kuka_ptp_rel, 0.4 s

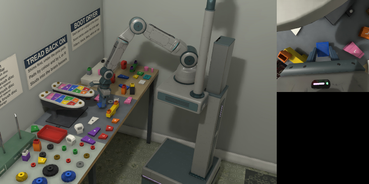R joints -27 55 15 100 -27 19 3, 491 355 41, 10 15 -98, 84 -55 0, 41. Torso joints 588. Base. Camera -549 1709 1174, 42 -74 -52, -86 -51 3

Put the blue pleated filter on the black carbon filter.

PTP_REL {A1 14.91, A2 1.39, A3 8.65, A4 -3.61, A5 -3.40, A6 6.71, A7 -18.71}
GRIP(36.1)
